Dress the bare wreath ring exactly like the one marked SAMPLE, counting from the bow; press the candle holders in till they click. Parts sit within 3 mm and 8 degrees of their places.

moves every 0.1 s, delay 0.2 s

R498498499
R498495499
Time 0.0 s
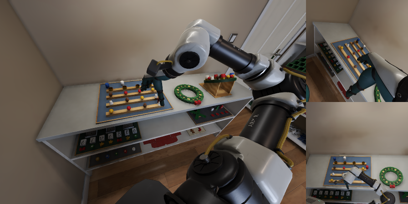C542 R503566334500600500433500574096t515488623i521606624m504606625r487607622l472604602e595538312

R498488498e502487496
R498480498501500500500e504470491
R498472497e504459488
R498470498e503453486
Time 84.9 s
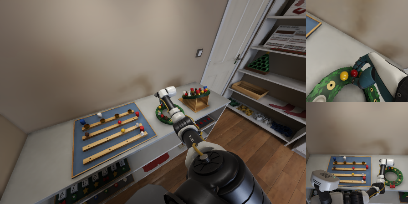C539 R522649432500600500476500597029t515523625i524567626m507567625r490543556l478542551e540604329

R476470492t500492500m499509500r500499504l500500503
R460479486500501500500i499502500r500500504l500500503
R449490483500502500500i499500500r500500502l500500502
R446495483500502500500r500500502
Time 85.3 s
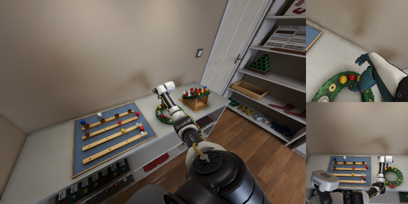C539 R516639431500600500476500597071t515504625i524590626m506589625r490541563l478540556e540603330

R446498483500502500500r500500502l501500501
R446497483500502500500l501500501
R446498483500502500500r500499501
R446498483l500499501
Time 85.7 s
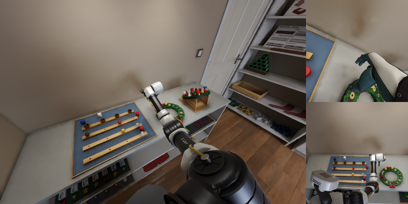C539 R495638424500600500479500598071t515504625i523590626m506590625r490541565l478540558e528608327

R445499482500502500500
R446498483
R448499483500502500500
R452499484
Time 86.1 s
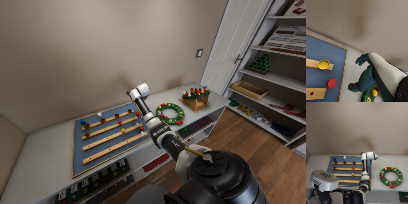C539 R473638417500600500482500598071t515504625i523590626m506590625r490540566l478539559e511609323

R459503486500501500500
R467507489500501500500
R480509493
R490510496
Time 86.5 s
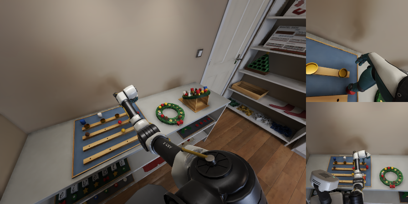C539 R455639412500600500484500599071t515504625i523590626m506590625r490540566l478539559e497607318

R497506498
R499503498
hold
hold
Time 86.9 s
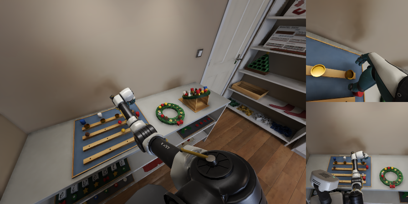C539 R451643411500600500484500599071t515504625i523590626m506590625r490540566l478539559e494606317

hold
R500508498t500504500i500496500m500494500
R499517498t500510500i500490500m500488500
R499521497i500490500m500488500
R499517498t500509500i500490500m500488500
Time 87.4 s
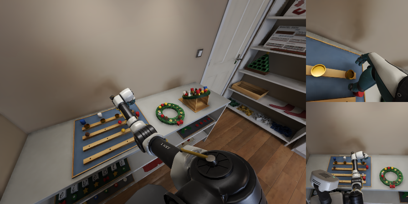C539 R451644411500600500484500599069t515505625i523589626m506588625r490540566l478539559e494606317

R500511498t500509500i500488500m500488500
R500505498t500509500i500487500m500488500
Rt500510500i500488500m500494500
Rt500511499i500496499m500500499
